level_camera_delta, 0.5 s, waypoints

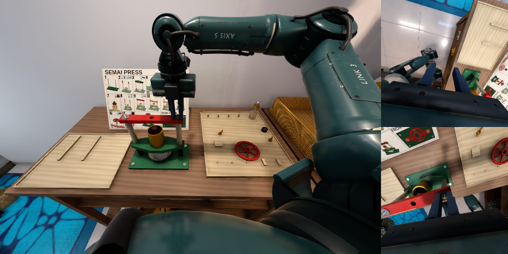R -42 239 326, 1 100 0, 100 -1 -9, 14. L -368 166 78, 0 100 0, 1 0 100, 42. Base. Head -24 42. Camera 466, 0 67 74, 100 0 0

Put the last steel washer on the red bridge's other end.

R501481501500499499499 L500500500 B500500500
